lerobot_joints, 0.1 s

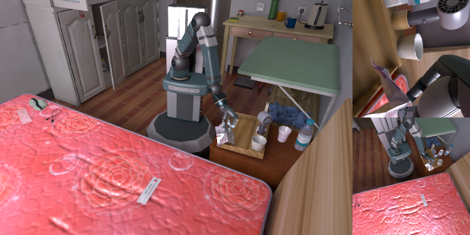R joints -47 28 130 -28 -51, 426 366 119, 59 -5 -80, 9 100 0, 0, tips 13 33 124, 17 50 125, 6 45 63. Torso joints 310. Base. Camera 1474 367 906, -79 -22 -57, -27 96 1
{"j1.pos": -46.8, "j2.pos": 27.8, "j3.pos": 130.2, "j4.pos": -28.2, "j5.pos": -50.8, "grip.pos": 0, "thumb_x.pos": 12.8, "thumb_y.pos": 32.6, "thumb_z.pos": 124.2, "index_x.pos": 16.9, "index_y.pos": 49.6, "index_z.pos": 125.1, "middle_x.pos": 6.1, "middle_y.pos": 44.7, "middle_z.pos": 62.9, "t1.pos": 309.9, "forward.pos": 0.0, "left.pos": 0.0, "turn_left.pos": 0.0}

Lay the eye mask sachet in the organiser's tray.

{"j1.pos": -52.7, "j2.pos": 27.4, "j3.pos": 130.2, "j4.pos": -26.0, "j5.pos": -48.0, "grip.pos": 0, "thumb_x.pos": 15.9, "thumb_y.pos": 46.3, "thumb_z.pos": 120.2, "index_x.pos": 18.9, "index_y.pos": 36.6, "index_z.pos": 120.1, "middle_x.pos": 6.0, "middle_y.pos": 44.7, "middle_z.pos": 62.8, "t1.pos": 309.9, "forward.pos": 0.0, "left.pos": 0.0, "turn_left.pos": 0.0}
